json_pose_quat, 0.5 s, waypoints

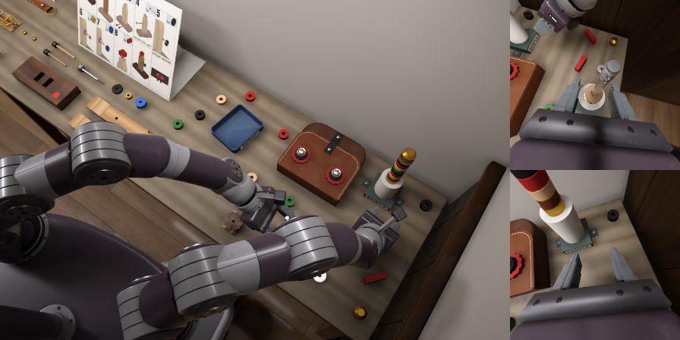R 507 -533 75, 68 -20 -70, -27 -96 0, 53. L 351 -325 152, -3 -70 -72, -100 6 -1, 53. Base. Camera 99 -408 1104, 35 22 -91, 45 -89 -4
{"right": {"position": [0.507, -0.533, 0.075], "rotation": [0.055, 0.914, -0.127, 0.382], "gripper": 0.053}, "left": {"position": [0.351, -0.325, 0.152], "rotation": [0.271, 0.636, -0.674, 0.261], "gripper": 0.053}, "base": [0.000, 0.000, 0.000]}

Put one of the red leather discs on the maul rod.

{"left": {"position": [0.352, -0.308, 0.159], "rotation": [0.270, 0.636, -0.674, 0.261]}}
